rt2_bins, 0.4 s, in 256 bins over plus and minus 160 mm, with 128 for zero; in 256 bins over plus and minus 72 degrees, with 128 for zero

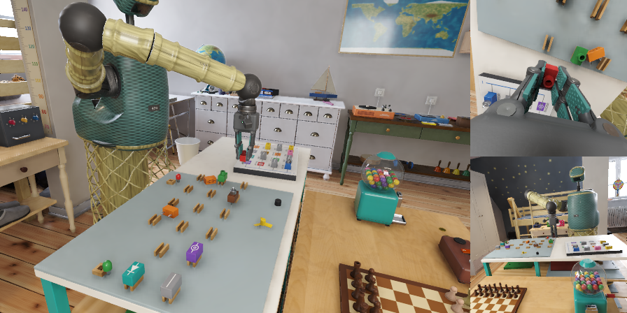R 753 -13 118, 1 0 -100, -91 -41 0, 22. Base. Camera 1306 -755 441, -59 73 -34, 77 64 5

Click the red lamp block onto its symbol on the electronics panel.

0 113 202 127 128 128 129 255 128 128 128
